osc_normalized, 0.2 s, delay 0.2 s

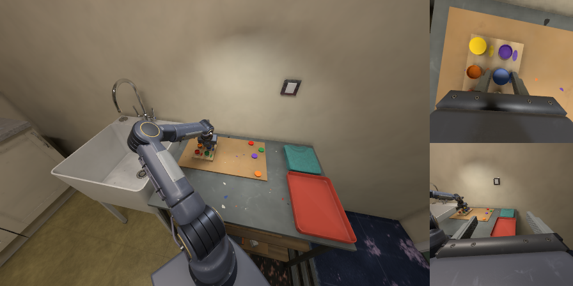R 335 -287 1225, 57 81 -10, 82 -57 5, 110. L 363 647 865, 26 30 -92, 76 -65 0, 45. Base. Head 56 43. Camera 18 70 1506, 41 61 -68, 83 -56 0

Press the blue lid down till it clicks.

[0.000, 0.000, 0.000, 0.000, 0.000, 0.000, -1.00, 0.005, 0.003, 0.029, 0.000, 0.000, 0.000, 0.18, 0.000, 0.000, 0.000, 0.000, 0.000]
